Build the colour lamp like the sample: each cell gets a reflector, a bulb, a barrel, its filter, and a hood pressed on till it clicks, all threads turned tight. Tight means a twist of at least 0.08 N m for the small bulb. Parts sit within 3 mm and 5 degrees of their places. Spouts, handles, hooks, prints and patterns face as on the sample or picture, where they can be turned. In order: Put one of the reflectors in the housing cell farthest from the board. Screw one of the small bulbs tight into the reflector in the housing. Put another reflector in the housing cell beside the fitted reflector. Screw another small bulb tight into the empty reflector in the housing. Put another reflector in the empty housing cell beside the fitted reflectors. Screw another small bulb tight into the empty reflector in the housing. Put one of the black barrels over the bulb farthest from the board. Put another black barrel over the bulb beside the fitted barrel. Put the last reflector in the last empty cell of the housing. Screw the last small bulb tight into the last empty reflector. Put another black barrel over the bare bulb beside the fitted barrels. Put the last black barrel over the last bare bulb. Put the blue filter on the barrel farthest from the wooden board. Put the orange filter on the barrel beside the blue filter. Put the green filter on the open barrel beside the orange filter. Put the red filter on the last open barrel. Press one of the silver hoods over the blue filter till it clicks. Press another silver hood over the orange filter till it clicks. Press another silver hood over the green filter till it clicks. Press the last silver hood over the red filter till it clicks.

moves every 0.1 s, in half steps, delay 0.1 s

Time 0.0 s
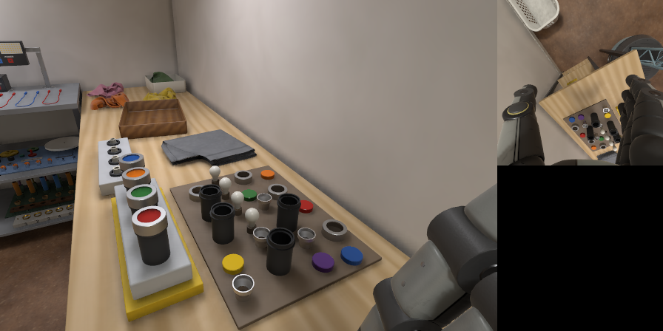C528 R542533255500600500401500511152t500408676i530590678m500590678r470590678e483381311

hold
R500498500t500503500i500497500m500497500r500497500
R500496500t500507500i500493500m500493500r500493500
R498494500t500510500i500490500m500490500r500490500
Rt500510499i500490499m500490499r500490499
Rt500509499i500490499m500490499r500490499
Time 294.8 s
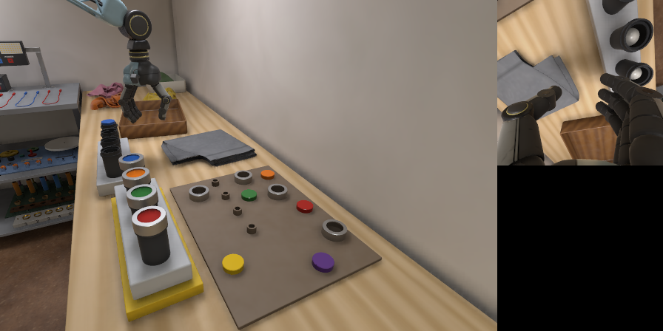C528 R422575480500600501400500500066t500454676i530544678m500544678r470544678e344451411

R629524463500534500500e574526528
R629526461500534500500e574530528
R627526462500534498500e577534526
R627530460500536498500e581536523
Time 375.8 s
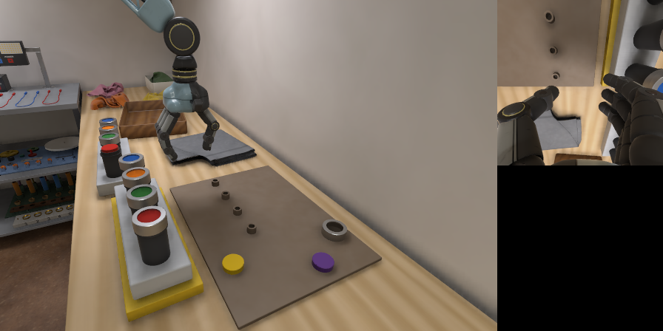C528 R467580422498600499410497457078t500449675i530549678m500551678r470550678e382433401

R624522444
R624524444e604532497
R624522444
R624524444
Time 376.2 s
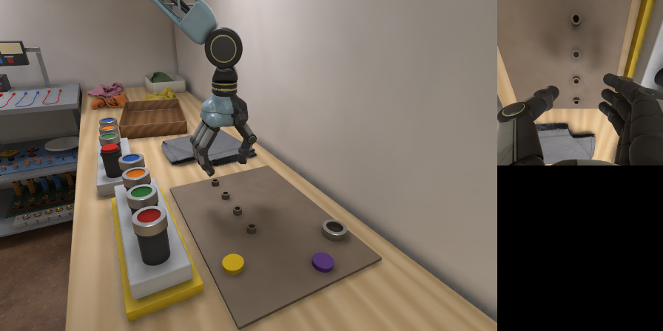C528 R493584410498600499410497457078t500449675i530549678m500551678r470550678e403440402

R624524444
R624522444503502496500
R622522443
R622524443
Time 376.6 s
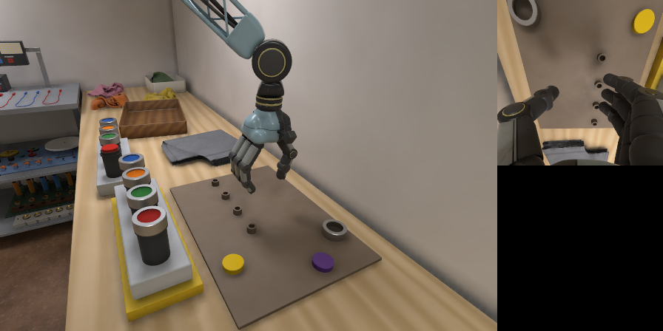C528 R519589398498600499409498458078t500449675i530549678m500551678r470550678e424450400

R624526446
R622530445
R618534446501500496500e593562458
R602538452
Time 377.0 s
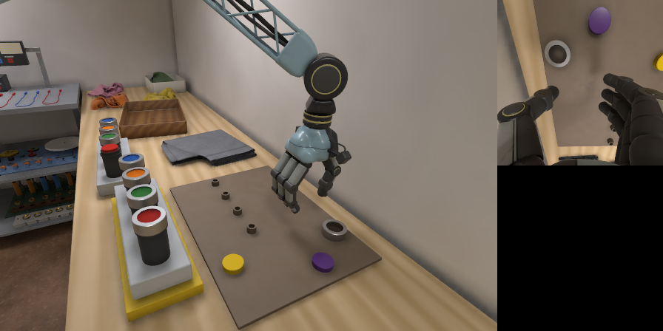C528 R544595387498600499409498458078t500449675i530549678m500551678r470550678e445462394

R582540462
R549538478
R524530490
R506516499
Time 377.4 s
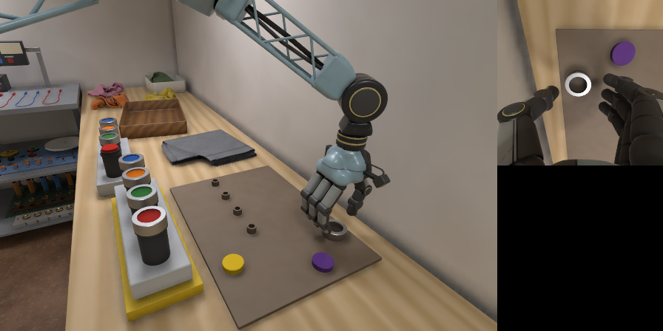C528 R559603380499600500409499458078t500449675i530549678m500551678r470550678e459474387

hold
hold
hold
hold
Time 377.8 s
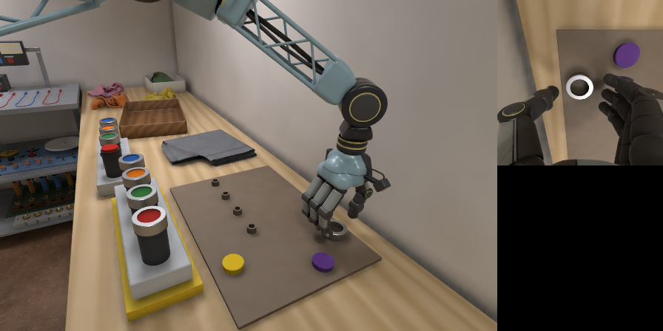C528 R559604380500600500409500458078t500449675i530549678m500551678r470550678e460476387

R500510500t500502500i500498500m500498500r500498500
R500522500t500506500i500495500m500495500r500495500
R500532500t500509500i500491500m500492500r500491500
R500530502t500511500i500489500m500489500r500489500
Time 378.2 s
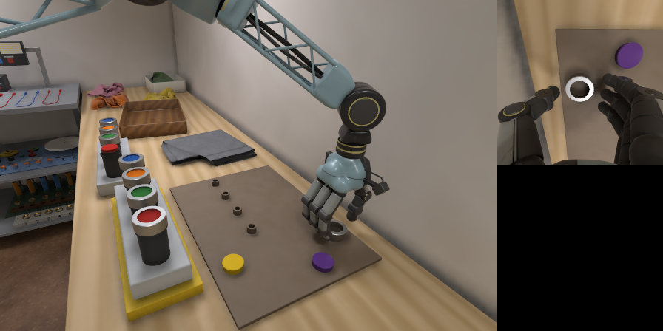C528 R559607380500600500409500458073t500451675i530547678m500548678r470547678e460477387

R498524500t500512500i500489500m500488500r500489500
R500514500t500511500i500489500m500488500r500489500
R500506500t500499500i500488500m500493500r500488500
Rt500505499i500499499m500496499r500498499
